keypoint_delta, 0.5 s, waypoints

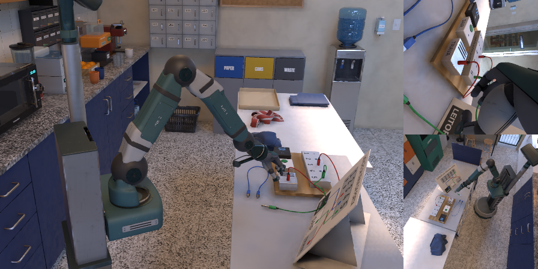R 309 722 1340, 55 79 -27, 47 -2 88, 16, tips 17 25 106, 17 69 108, 7 43 74. Base. Camera 855, 0 38 93, 100 -1 0

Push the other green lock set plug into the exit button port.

R496577492490506501488507492t500500500i500500499m500500500 B500500500
